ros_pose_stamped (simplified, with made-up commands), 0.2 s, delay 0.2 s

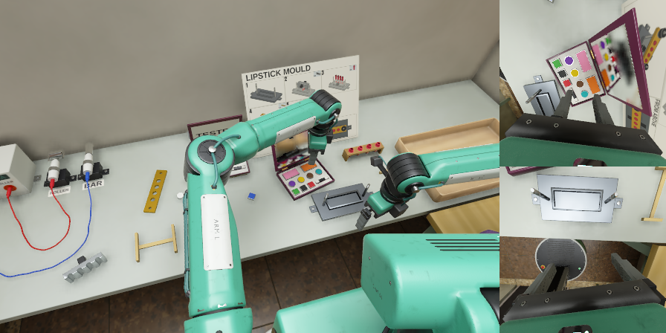R 370 -225 112, 0 0 -100, 23 -97 0, 110. L 622 -129 113, 0 0 -100, 94 -34 0, 40. Base. Camera 56 218 886, 59 -15 -80, -25 -97 0
right_pose: {position: {x: 0.3698, y: -0.2250, z: 0.1121}, orientation: {x: -0.993, y: -0.115, z: -0.003, w: 0.002}}
right_gripper: {position: 0.1096}
left_pose: {position: {x: 0.6223, y: -0.1287, z: 0.1125}, orientation: {x: 0.819, y: 0.574, z: 0.001, w: 0.001}}
left_gripper: {position: 0.0402}
base: {forward: 0.0000, left: 0.0000, turn_left: 0.000}

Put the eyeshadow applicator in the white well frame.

right_pose: {position: {x: 0.3697, y: -0.2252, z: 0.1121}, orientation: {x: -0.993, y: -0.115, z: -0.003, w: 0.002}}
left_pose: {position: {x: 0.6664, y: -0.0827, z: 0.1552}, orientation: {x: 0.948, y: 0.317, z: 0.002, w: -0.003}}
base: {forward: 0.0001, left: -0.0001, turn_left: 0.000}
